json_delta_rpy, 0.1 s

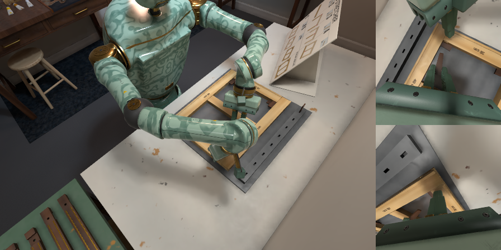R 660 -174 49, -25 10 -96, -35 -94 -1, 0. L 638 -68 70, 23 -39 -89, -95 -27 -12, 16. Base. Camera 835 -448 688, -44 36 -82, 70 71 -7

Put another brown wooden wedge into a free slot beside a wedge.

{"left": {"position": {"x": -0.6, "y": -2.5, "z": -10.3}, "rotation": {"roll": -1.0, "pitch": 1.6, "yaw": 1.7}, "grip": 0.00}}
